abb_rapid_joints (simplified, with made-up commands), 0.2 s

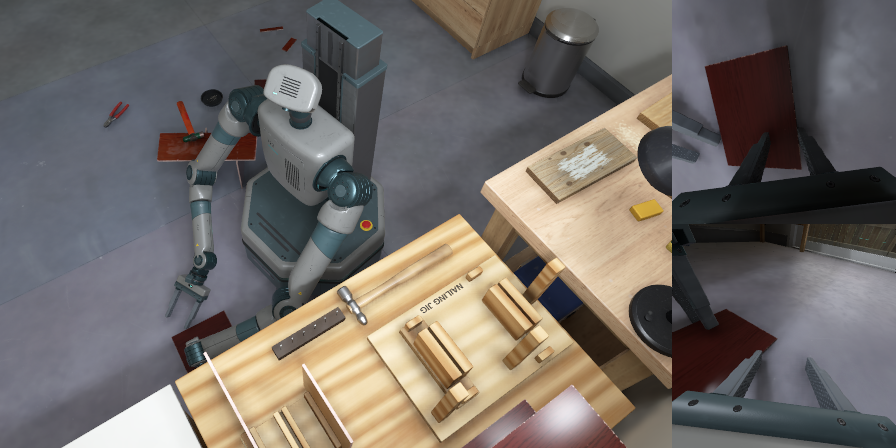R joints 23 23 -69 78 -27 -37 -102, 638 -87 17, 79 22 -58, 27 -96 0, 80. L joints 43 9 -48 45 -128 73 8, 662 109 21, -6 -25 -97, 21 95 -25, 51. Torso joints 166. Base. Camera 770 847 1987, -38 -36 -85, -72 69 3
T_ROB_R: MoveAbsJ [23.4,23.2,-68.5,78.3,-26.6,-36.8,-102.1], v10, fine, tool0;
T_ROB_R: g_MoveTo 79.9;
T_ROB_L: MoveAbsJ [43.0,9.5,-47.8,44.6,-127.6,72.8,7.7], v10, fine, tool0;
T_ROB_L: g_MoveTo 51.1;
Set_torso [165.8];
Set_base [0.0,0.0,0.0];

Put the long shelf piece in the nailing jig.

T_ROB_R: MoveAbsJ [23.5,23.1,-68.6,78.1,-26.6,-36.9,-102.2], v10, fine, tool0;
T_ROB_R: g_MoveTo 80.0;
T_ROB_L: MoveAbsJ [43.0,9.0,-47.9,44.5,-127.6,72.6,7.9], v30, fine, tool0;
T_ROB_L: g_MoveTo 50.5;
